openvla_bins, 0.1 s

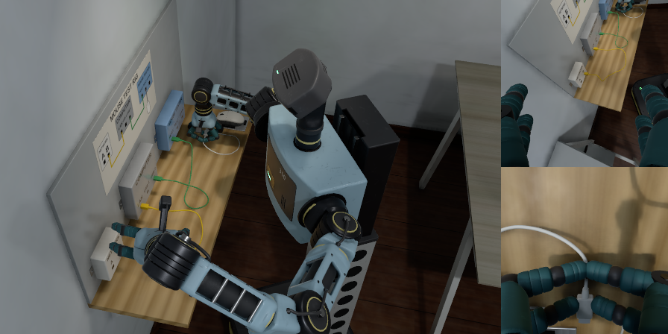R -164 -97 1929, -2 71 71, -99 -12 9, 0, tips 19 -4 109, 19 7 109, -19 14 108, -19 -13 108. L -189 138 1015, -32 -2 95, 94 12 32, 112, tips 19 66 131, 19 -66 131, -19 -66 131, -19 66 131. Base. Camera 1338, 3 -70 -72

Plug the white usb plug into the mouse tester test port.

129 127 125 128 118 119 0 128 128 128 128 128 128 128 128 128 128 128 128 128 128 128 128 128 128 255 128 128 128 128 128 128 128 128 128 128 128 128 128 128 128
